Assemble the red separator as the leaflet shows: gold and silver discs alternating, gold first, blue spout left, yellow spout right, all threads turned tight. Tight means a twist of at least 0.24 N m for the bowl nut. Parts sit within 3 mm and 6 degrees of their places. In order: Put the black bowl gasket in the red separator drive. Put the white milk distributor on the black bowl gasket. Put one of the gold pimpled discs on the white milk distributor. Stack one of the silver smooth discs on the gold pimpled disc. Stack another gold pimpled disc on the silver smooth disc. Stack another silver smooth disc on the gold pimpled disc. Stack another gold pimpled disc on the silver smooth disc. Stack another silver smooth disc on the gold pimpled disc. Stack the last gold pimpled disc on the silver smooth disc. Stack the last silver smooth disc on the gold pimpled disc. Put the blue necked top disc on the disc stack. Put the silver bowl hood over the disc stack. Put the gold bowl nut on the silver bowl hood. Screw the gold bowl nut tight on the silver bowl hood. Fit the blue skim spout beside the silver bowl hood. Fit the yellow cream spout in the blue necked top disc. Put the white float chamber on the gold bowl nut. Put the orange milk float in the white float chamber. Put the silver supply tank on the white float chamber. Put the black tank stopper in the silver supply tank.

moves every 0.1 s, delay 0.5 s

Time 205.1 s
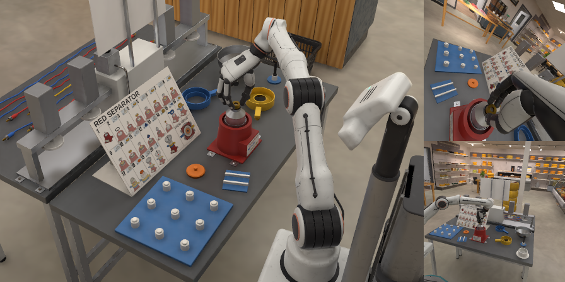C541 R523782629496600500403496475022t521540677i534583678m509585678r486558582l469559574e565715542

R500498498503534499500
R500498498502530499500
R500498498502524499500
R500498498502522499500
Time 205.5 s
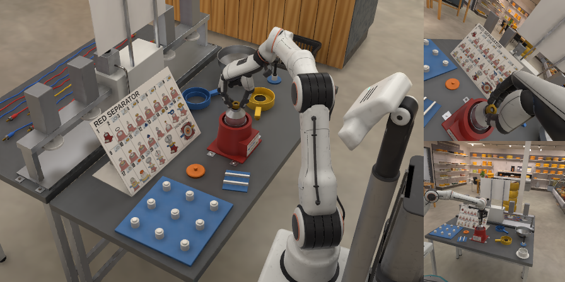C541 R523782629498600502405497532022t520540677i533582678m509585678r486560580l469559573e567699525

R500498498501522499500
R500498498501521499500
R500498498501521499500
R500497498501521499500
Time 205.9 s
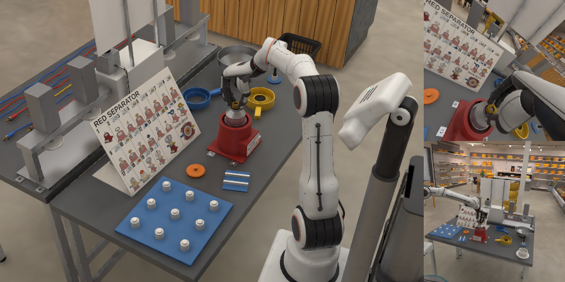C541 R523782629499600503431497573022t520541677i534583678m509585678r486560580l469559573e567692511

R500497499501520498500
R500497499501520498500
R500497499501521499500
R500497499501523499500
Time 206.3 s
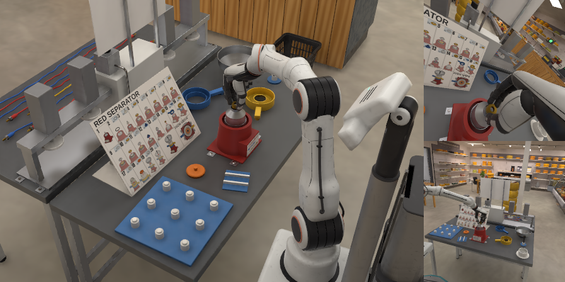C541 R523782629500600504458497591022t520541677i534583678m509586678r486560580l469559573e566689504

R500496499501526498500
R500496499501529498500
R500496499501531499500
R500495499501536499500
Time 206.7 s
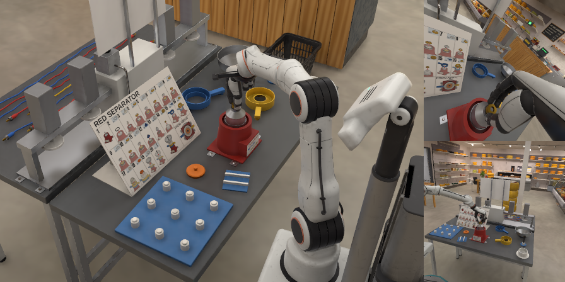C541 R523783629501600503488497599022t521541677i534583679m509586679r486560580l469559573e564689502

R500495500501540499500t503515496m499490495r499501499
R499496500500542499500
R499496499500541499500
R499496499500540499500
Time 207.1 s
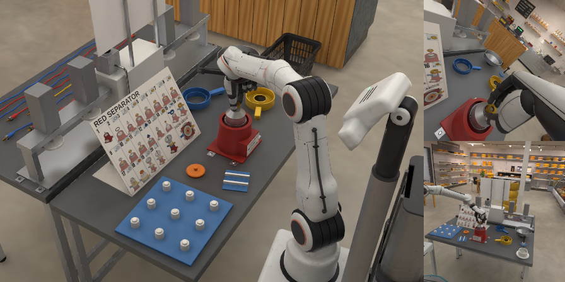C541 R523783629503600502528497596022t521541677i534583679m509586679r486560580l469559573e560690504

R499496499500537499500
R499496499499534499500
R499496498499532500500
R499497498500525500500
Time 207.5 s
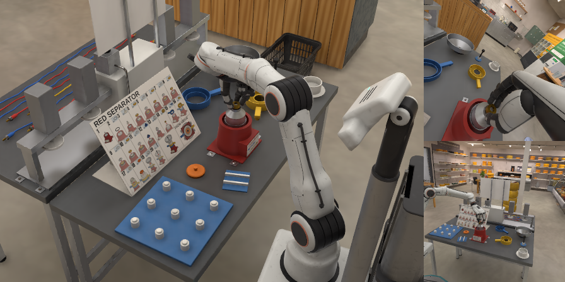C541 R524783629503600500577497563022t521541677i534583679m508585678r485561579l469559572e550697514

R499498498500513500500
hold
hold
R500499499500500500500t501514497i498488496m500490496
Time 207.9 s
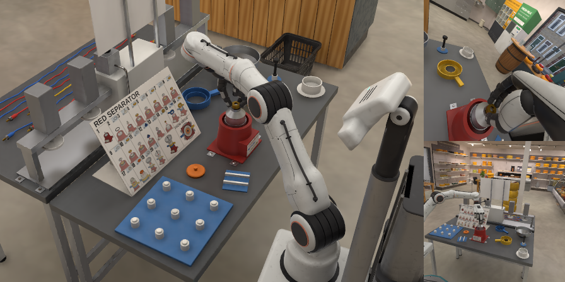C541 R524782629504600498599496514022t521542676i534584679m508586678r485561579l469559572e541710529

hold
hold
hold
Rt501513497i498490497m500491497
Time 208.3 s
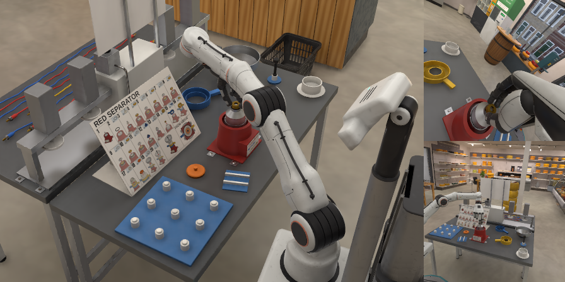C541 R524782629504600498600496497022t522542676i534584679m508586678r485561579l469559572e538719536

Rt500506499i499496499m500496499
Rt500499500i500501500m500501500
hold
Rt500498500i500501500m500502500
Rt500498500i500502500r501500500l499500500
Rt500496500i500503500m500503500
Ri500511499m500507499r501500504l500497504
Rt500499500i499508499m500507499r500498505l501499504
Rt500502500i499505499m500504499r499497510l501499506
Ri499500500r499499506l501499503
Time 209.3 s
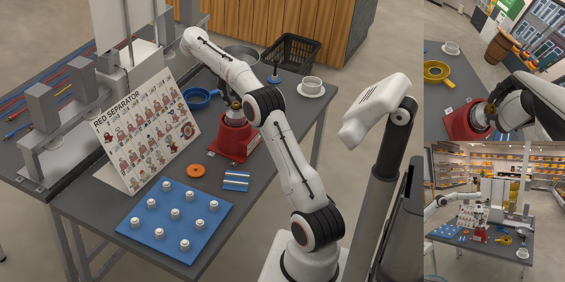C541 R524782629504600498600496497026t522540677i535586679m508588679r485561579l469559572e538719536

R501498499500490500500i500499500m500499500r500500505l502497505
R501497499499476500500r500500503l502498504
R499495498499468500500r500500503l501499505
R498496498500465501500r500500503l500500503
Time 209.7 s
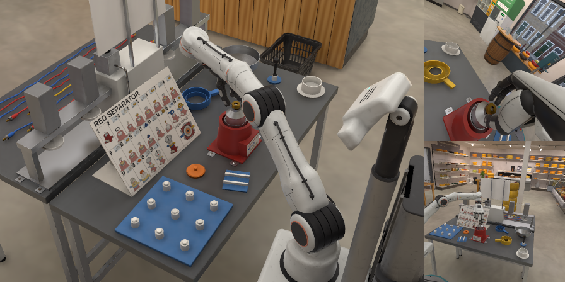C541 R524783629504600498600496497037t521537677i534595678m508595678r486559584l468558576e537719536

R499497498501462501500r500499502
R501497498501461500500
R501497498501459500500r500499501
R500498498500458501500
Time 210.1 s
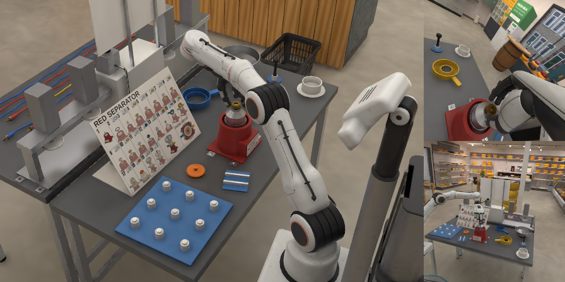C541 R524782629505600497598496520035t522539677i534595678m508595678r486558591l470555582e539713532

R500498497500459501500
R501498498501465502500
R501499498500469502500
R501499498500470502500
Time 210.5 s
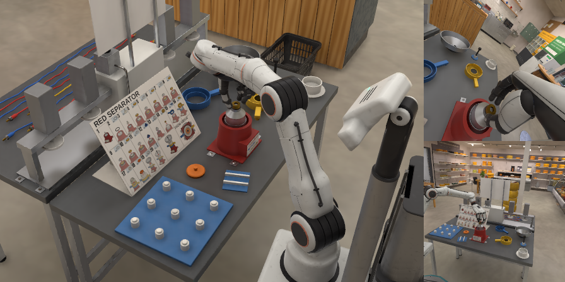C541 R523782629505600499571497570034t522539677i534595678m508594678r486557593l470555584e548699517

R501499499500473502500
R502498499501477501500
R501499498501480501500
R501499498500480502500
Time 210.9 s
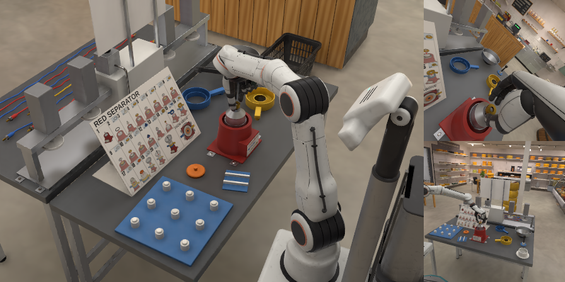C541 R523782629504600502521498598034t522539677i534595678m508594678r486557594l470555584e558691506

R501499499499480502500
R501499500500480501500
R500499499500479501500
R500499499499479502500
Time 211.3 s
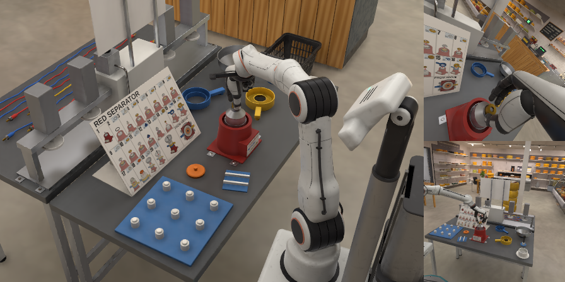C541 R523782629503600503482497598034t522539677i534595678m508594678r486557594l470555584e563689502

R501499499499479502500
R501499499500478501500
R500499499500476502500
R501500499499472502500
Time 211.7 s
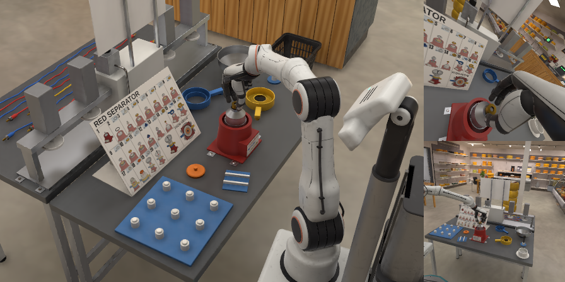C541 R523782629502600504454497589034t522539677i534595678m508594678r486557594l470555584e565689504

R502500499499469501500
R501500499499467501500
R501500499498464501500
R501500499498461501500
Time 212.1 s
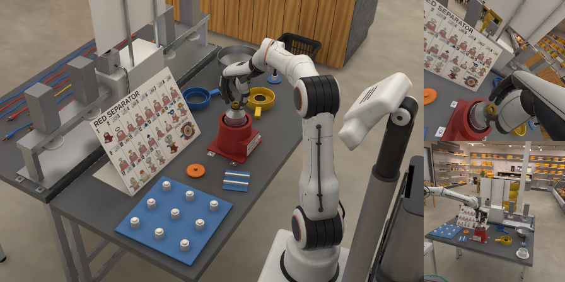C541 R523782629501600505427497569034t522539677i534595678m508594678r486557594l470555584e567691509

R501500500498461500500
R501500499498464500500
R500500499497466500500
R500500499497473500500
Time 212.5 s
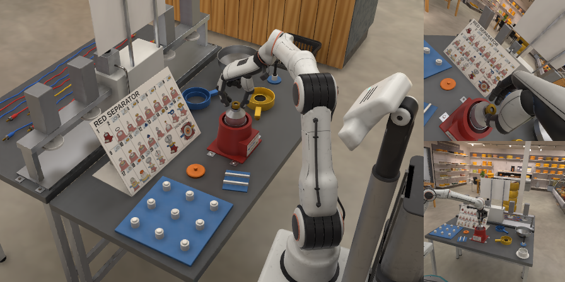C541 R523782629498600505404497527034t522539677i534595678m508594678r486557594l470555584e568697520

R499500499498486500500
hold
hold
hold
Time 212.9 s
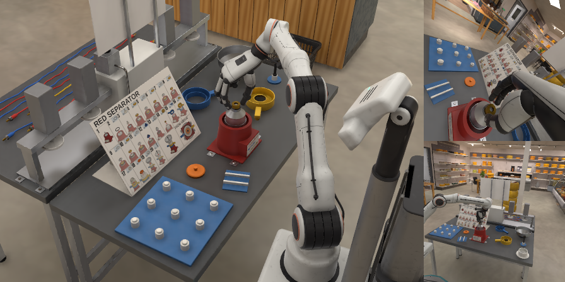C541 R523782629496600504405497470035t522538677i534595678m508594678r486557594l470555584e566710538

Rt500501500i500495500m500496500
Rm500495500
Ri500494500
Ri500494500m500495500
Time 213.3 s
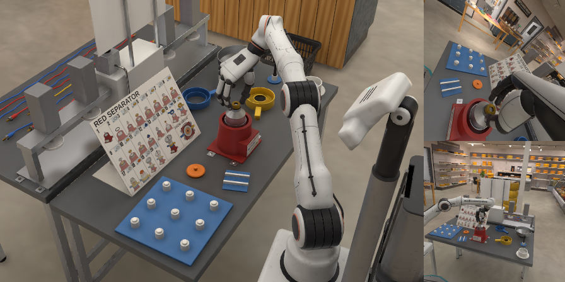C541 R523782629495600502412497453035t521538677i534595678m508594678r486557594l470555584e564720546

Ri500494500m500495500
Ri500494500m500495500
Ri500494500m500495500
Ri500499500m500495500
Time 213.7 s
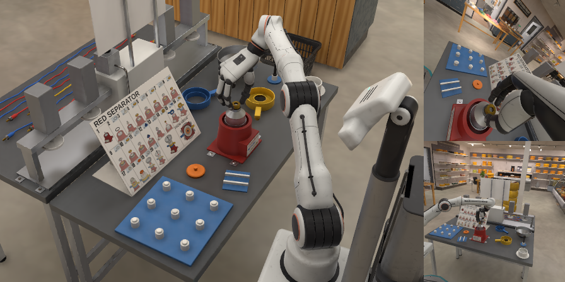C541 R523782629495600501412496453031t521538677i534590678m508590678r486557594l470555584e564721547

Rt500507499i499497499m500499499r500500499
Rt501513497i499495498m500497498r500501496l501501497
Rt501515496i499494497m500496497r500500496l501501496
Rt501513497i499494498r500500496
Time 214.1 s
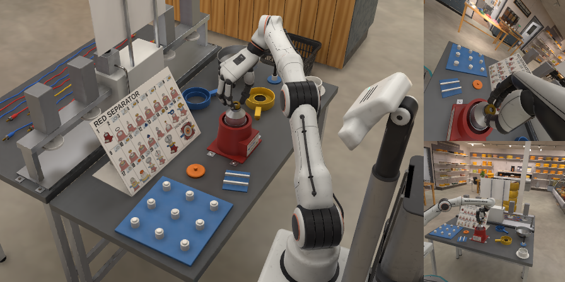C541 R523782629495600501412496453025t521538677i534584679m508585678r486557594l470555584e564721547

Rr500500496l501501496
Rr500500496
Rr500501496l501501497
Rr500501496l500501497
hold
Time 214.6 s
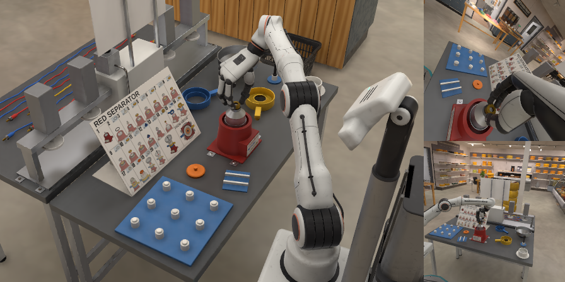C541 R523782629495600501412496453022t521540677i534583678m509584678r486557590l470556581e564721547

R501499499500505500500r499501496l500501497
R501499499500518500500
R500499498500528500500r499501497l500501498
R500499498501533500500t502514497i498493498m500494498r500502498l500501498
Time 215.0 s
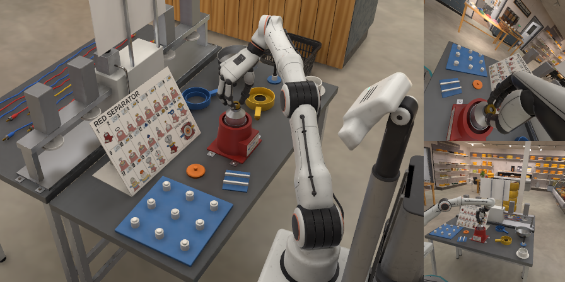C541 R523782629495600501412496453022t521540677i534583678m509584678r486558586l470557577e564721547

R500499499502537500500t504516496i498493497
R500498498502540500500i498492497m500493497r500502499
R500498498502539500500
R500498498503537500500t504516496
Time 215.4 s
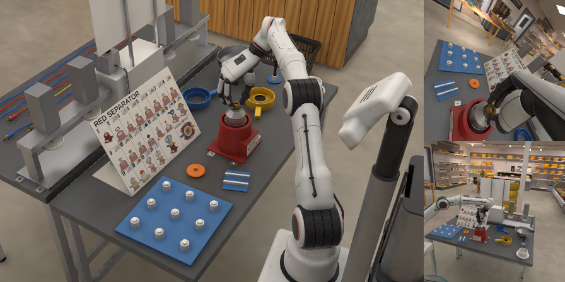C541 R523782629496600501405496470022t520540677i534583678m509585678r486558582l470558574e565716543

R500498498503536499500
R500498498502532499500
R500498498502526500500
R500498498502523499500
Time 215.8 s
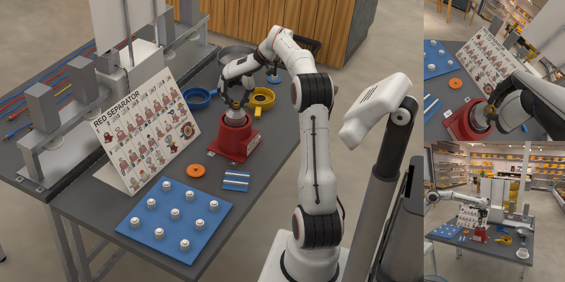C541 R523782629498600501403497525022t520540677i534582678m509585678r486560580l469559572e567701527

R500498498502522499500
R500498498501521499500
R500498498501521499500
R499498498501521498500
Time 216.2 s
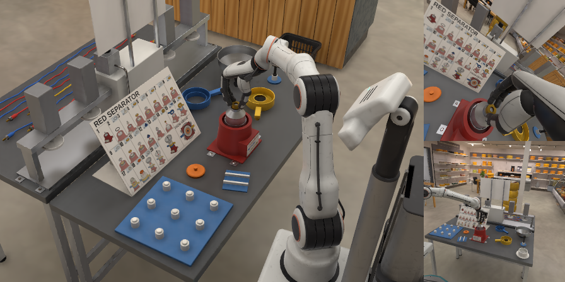C541 R523782629499600503428497569022t520540676i534583678m509585678r486561580l469559572e567692512

R499498498501520498500
R500498498501520499500
R500497499501520499500
R500497499501521499500
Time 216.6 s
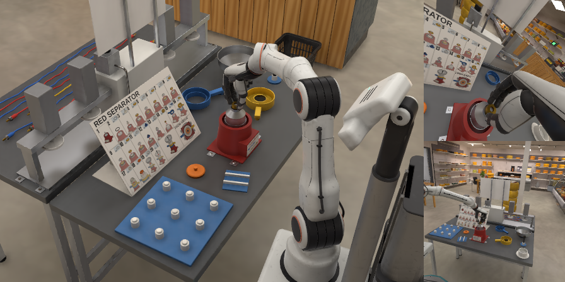C541 R523782629500600503454497589022t521541676i534583678m509585678r486561580l469559572e566690505

R500497499501525499500
R499497499501529499500
R499496499501530498500
R499496500501532498500
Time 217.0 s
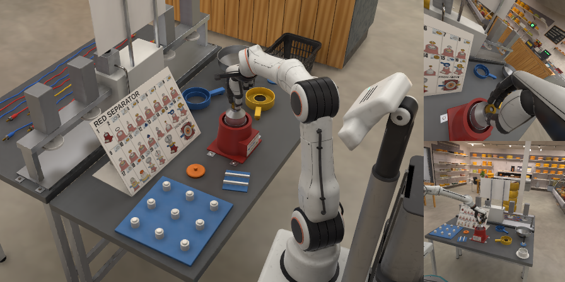C541 R523782629501600503483497599022t521541676i534584678m509585678r486561580l469559572e564689502

R499496500501538499500
R500500499500542499500t503508499i499496499
R499502499500542499500t500503500m499495499l500500501
R499502499499540499500t500504499i500498499m499495498
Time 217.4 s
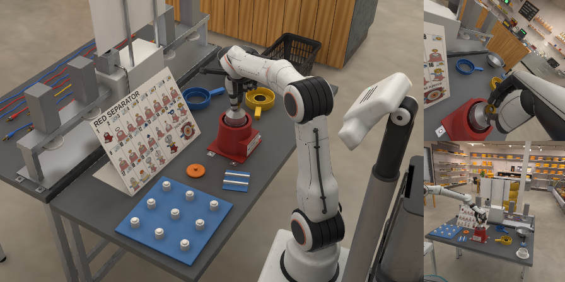C541 R523782629502600502523497597022t521541676i534584678m509585678r486561580l469559572e560690503

R499503499499538499500t500505498
R499503498499535499500i500497499m500494497
R500503498499532499500l501500500
R500503498499530500500
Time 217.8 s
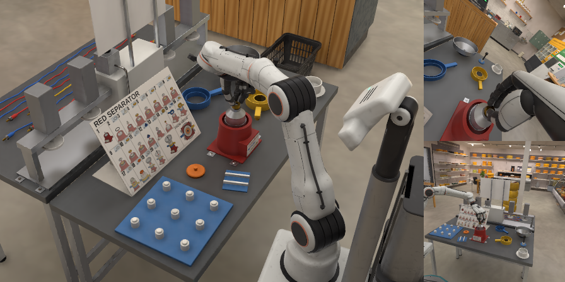C541 R524781629503600501572497569009t523551674i533578677m509584677r486561580l469559572e552695512

R499503498499520501500
R499503498499508501500
hold
hold
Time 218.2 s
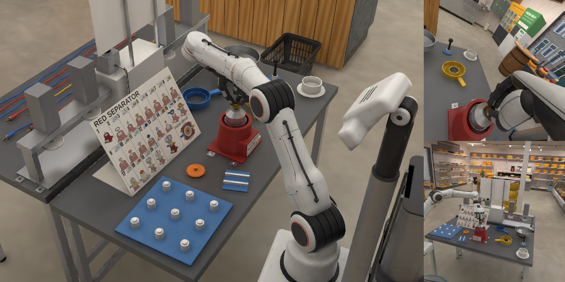C541 R524781629504600499598496521008t522552674i533578677m509585678r486561580l469559573e542708527

R500499499500500500500
hold
hold
hold
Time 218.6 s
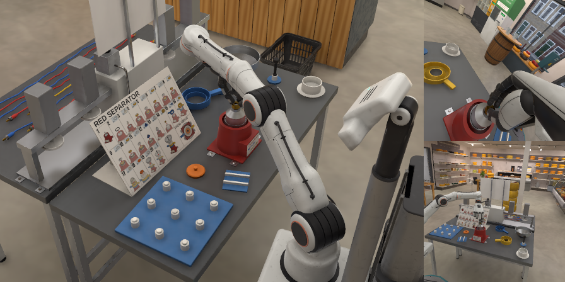C541 R524781629503600498600497497008t522552674i533578677m509585678r486561580l469559573e538718536

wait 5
Rt500501500i499501500m500497498r500499502l501499502
Rt500493502i500509501m500503500r500499505l500500504
Rt499488503i501513501m500509500r500499508l501498506
R501499499t499486503i501514501m500510501r500498506l501497509
Rt499489502r500499504
Rt500496500m500502500r500500503l501499505
Rt501500500r500500503
R501499499500499500500r500500503
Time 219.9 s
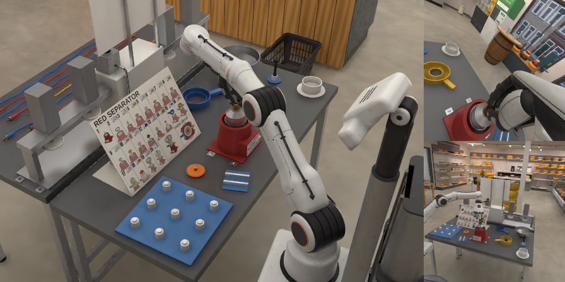C541 R524781629503600498600497497009t522552674i533580677m509585677r486560582l469559574e538718536

R500499499499487500500t500501500
R500500498499474499500r500499502
R499499497500468500500
R499499498500466500500r500499502
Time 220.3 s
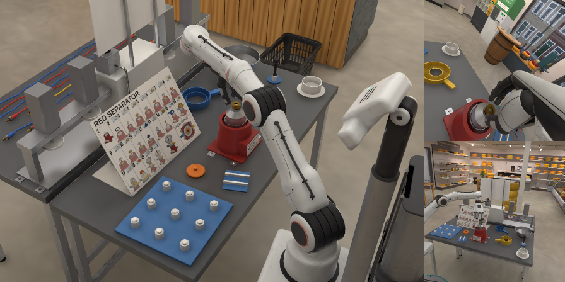C541 R524781629503600498600497497035t521537677i534594678m509595678r486559589l470556583e538719536

R499498498500463500500
R500498498500461501500
R501498498501460501500
R501498498501458501500
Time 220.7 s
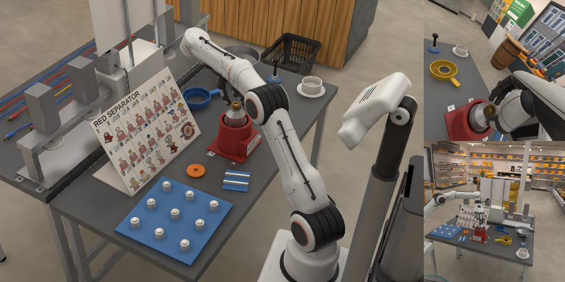C541 R524781629504600497599496516034t521539677i534594678m509594678r486558592l470556584e540712531

R500498498501459501500
R501498498500464502500
R501499498500469502500
R501499498500471502500
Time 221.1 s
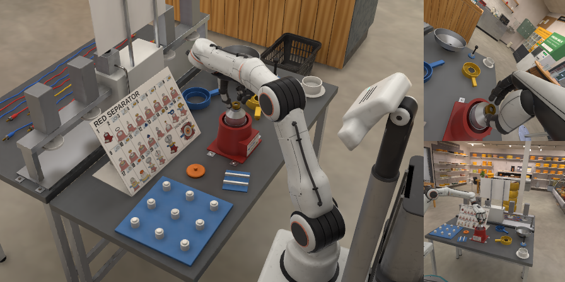C541 R523782629505600499575497566034t521539677i534594678m509594678r486557594l470556584e548699517

R501498498500474501500
R501498499501478501500
R500499499501480502500
R501499499500480502500
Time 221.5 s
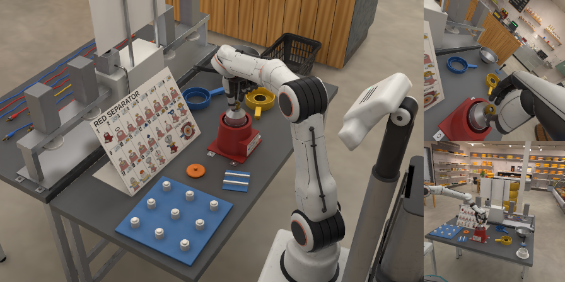C541 R523782629505600501525498597034t521539677i534594678m509594678r486557594l470556584e559691505

R501499499499480502500
R500499499500479502500
R500499499500479501500
R501499499500479501500
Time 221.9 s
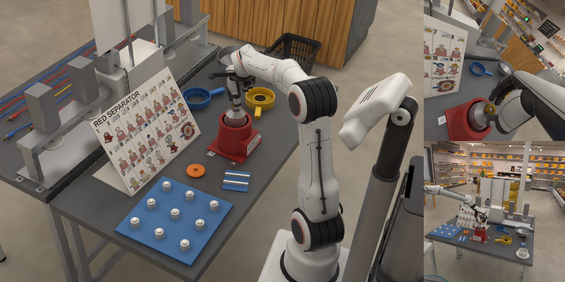C541 R523782629504600503486497599034t521539677i534594678m509594678r486557594l470556584e563689502

R501499499499478502500
R501499499499478502500
R500499499500476501500
R500499499499472501500
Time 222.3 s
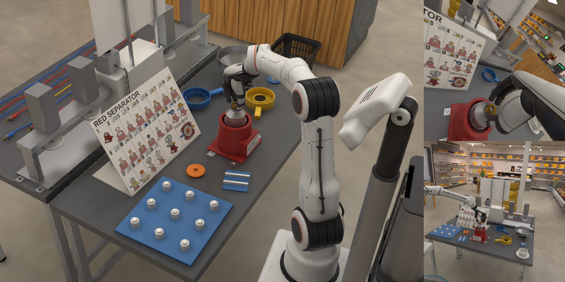C541 R523782629502600504456497590034t521539677i534594678m509594678r486557594l470556584e565689504

R501499499499469501500
R501500499499466502500
R501500499498464501500
R501500499498461500500
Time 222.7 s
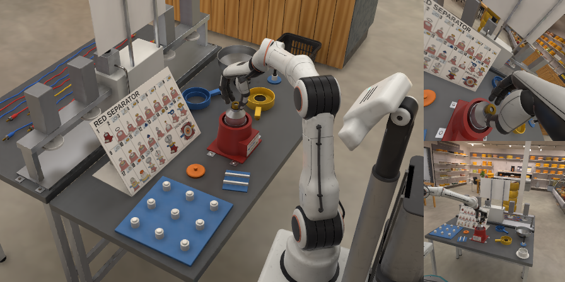C541 R523782629500600504430497571034t521539677i534594678m509594678r486557594l470556584e567691509

R501500499498461501500
R501500499497464501500
R501500499497467500500
R500500499498474500500
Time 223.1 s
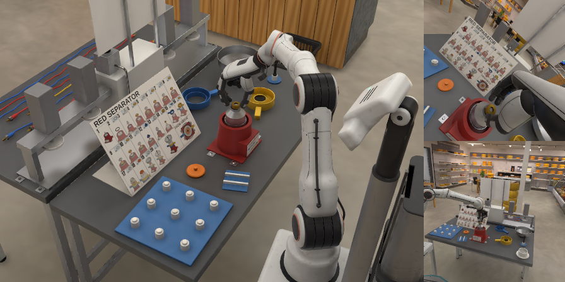C541 R523781629498600505405497532034t521539677i534594678m509594678r486557594l470556584e568697520

R499500499498487500500
hold
hold
hold
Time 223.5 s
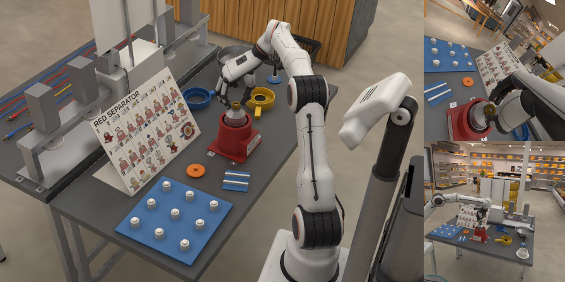C541 R523781629496600503403497476034t521539677i534594678m509594678r486557594l470556584e566710538

hold
hold
hold
R500500498500499499500t501502500
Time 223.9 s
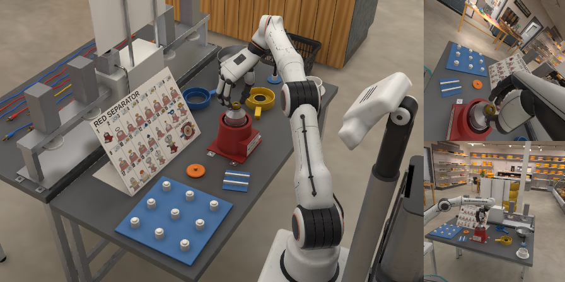C541 R523782629495600501412496453034t521538677i534594678m509594678r486557594l470556584e564720546

hold
R500499498500500500500
hold
R501499499i500498500m500498500
Ri500495500m500495500
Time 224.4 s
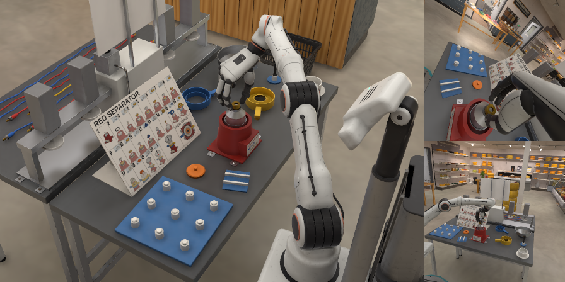C541 R523782629495600501412496453035t521538677i534594678m509594678r486557594l470556584e564721547

hold
Rt500501500i500495500m500495500
Ri500495500m500495500
Ri500495500m500495500
